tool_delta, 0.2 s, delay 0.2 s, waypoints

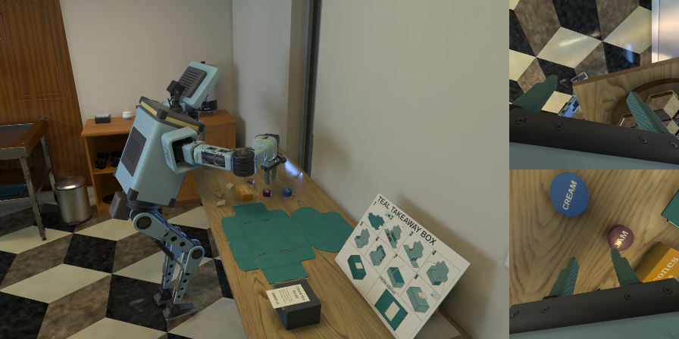R 81 814 1737, 0 100 0, -55 0 -83, 52. L -388 793 2321, 0 100 0, 98 0 -20, 110. Base. Camera 880, 0 40 92, 100 0 0

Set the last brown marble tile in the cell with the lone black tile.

R499499500500500501500 L501500500500500501500 B503539485
